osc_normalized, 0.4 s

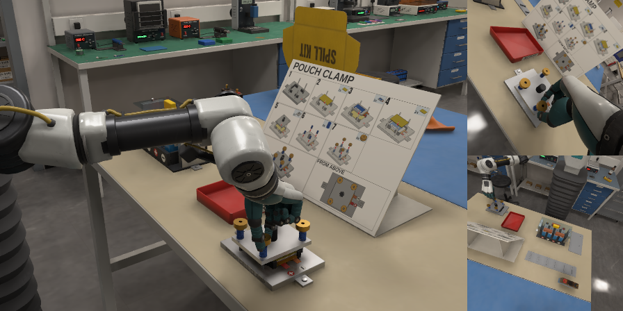R 458 -568 77, -1 0 -100, 91 42 0, 11, tips 12 27 125, 17 62 126, 7 45 69, -10 41 62, -21 40 56. Base. Camera 48 -1098 514, 50 77 -40, 83 -55 -1

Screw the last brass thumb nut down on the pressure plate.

[0.000, 0.000, 0.000, 0.000, 0.000, 0.000, 0.61, -0.009, -0.096, 0.014, -0.018, 0.094, 0.018, 0.000, 0.000, 0.000, 0.000, 0.000, 0.000, 0.000, 0.000, 0.000, 0.000, 0.000, 0.000]
